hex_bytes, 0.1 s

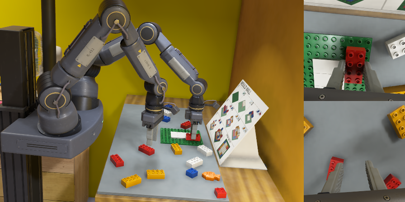R 39 567 1215, 0 100 0, -37 0 -93, 39. L 228 615 1400, 0 100 0, -2 0 -100, 31. Base. Camera 666, 2 32 95, 100 -7 0

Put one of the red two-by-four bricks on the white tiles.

800800800800800800A5880080081A800800800D66800800800
